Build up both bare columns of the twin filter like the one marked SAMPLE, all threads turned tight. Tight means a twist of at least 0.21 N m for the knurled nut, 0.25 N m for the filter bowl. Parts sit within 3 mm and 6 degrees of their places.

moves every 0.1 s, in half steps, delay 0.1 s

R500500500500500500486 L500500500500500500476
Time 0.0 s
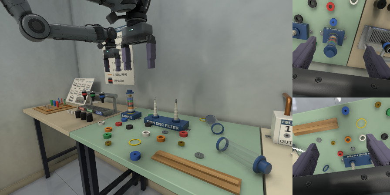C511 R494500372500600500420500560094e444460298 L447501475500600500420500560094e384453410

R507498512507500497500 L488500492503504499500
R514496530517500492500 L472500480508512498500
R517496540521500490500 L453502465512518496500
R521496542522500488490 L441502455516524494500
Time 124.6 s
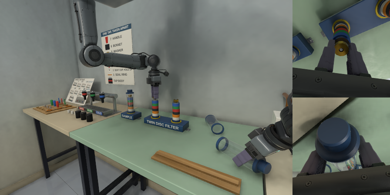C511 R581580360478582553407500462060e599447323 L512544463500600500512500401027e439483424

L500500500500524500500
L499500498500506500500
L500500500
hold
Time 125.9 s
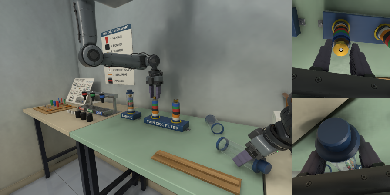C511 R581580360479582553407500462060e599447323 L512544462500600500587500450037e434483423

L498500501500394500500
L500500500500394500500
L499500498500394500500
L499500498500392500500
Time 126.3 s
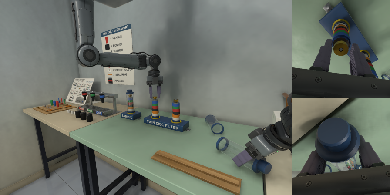C511 R581580360479582553407500462060e599447323 L512544462500600500595500530037e431482422

L500500500500392500500
L501500502501394502500
L501500502501394502500
L500500500500394500500
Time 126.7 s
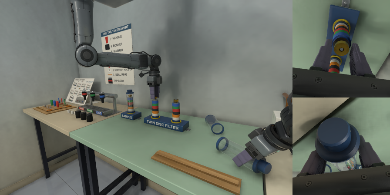C511 R581580360479582553407500462060e599447323 L512544462500600500542500591037e430482424

L499500498500392500500
L500500500500392500500
L500500500500394500500
L500500500500394500500
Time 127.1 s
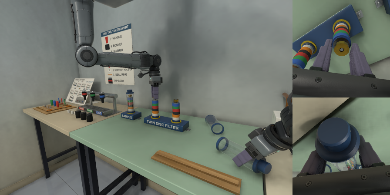C511 R581580360479582553407500462060e599447323 L512544462500600500460500592037e431483425

L500500500500394500500
L500500500500394500500
L501500502500392500500e523502518
L501500502500392500500
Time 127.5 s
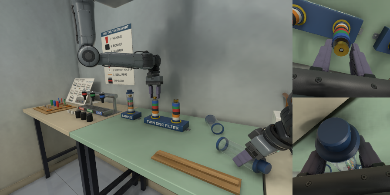C511 R581580360479582553407500462060e599447323 L512544462500600500405500532037e435483427

L500498500500394500500
L499500498498394501500
L500500500500394500500e510498507
L500500500501394502500e501498502
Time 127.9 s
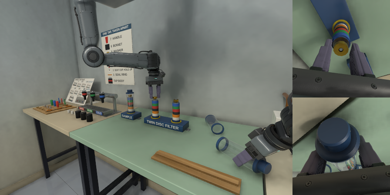C511 R581580360479582553407500462060e599447323 L512544462501600500413500451037e439483429

L497500500498394501463e498498501
L501500502500406500500e500500500
L502500499500422500500e498502501
L500500500500454500500
